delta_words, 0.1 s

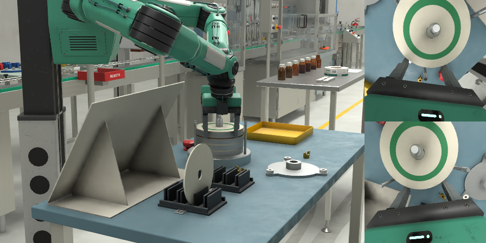R 114 374 1639, 0 98 18, 100 0 0, 79. L 115 373 1789, 0 98 -18, -100 0 0, 79. Base. Camera 477, 0 20 98, 100 0 0

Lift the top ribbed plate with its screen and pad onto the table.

R right 1 up 1 away 9 tipaway 2 close 2 L near 8 tipnear 2 close 1 B500500500
